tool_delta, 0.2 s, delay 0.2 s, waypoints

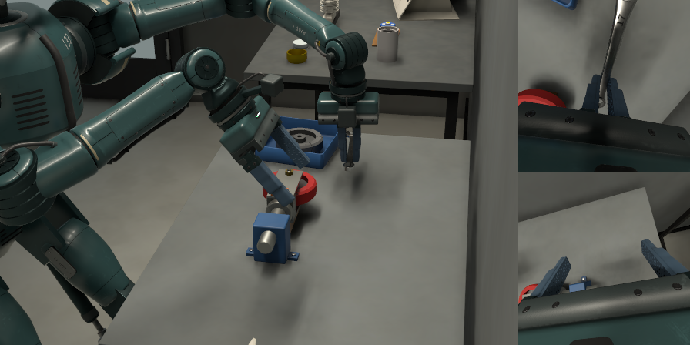R 31 589 1120, 62 77 -15, -23 1 -97, 110. L 152 727 1469, 5 100 1, 98 -4 -17, 13. Base. Camera 804, -2 46 89, 100 3 0

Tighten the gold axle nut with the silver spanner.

R500501499499501499500 L467426456492506547488 B500500500
